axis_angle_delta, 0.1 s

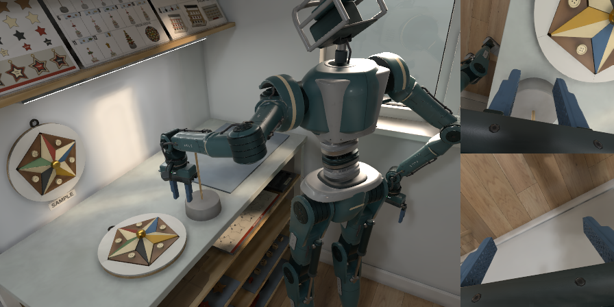R 39 -333 635, 0 2 -100, 95 33 1, 110. L 83 564 1025, -1 0 -100, 76 65 -1, 42. Base. Camera -879 750 1700, 82 -31 -48, -39 -92 -8

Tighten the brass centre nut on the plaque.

done
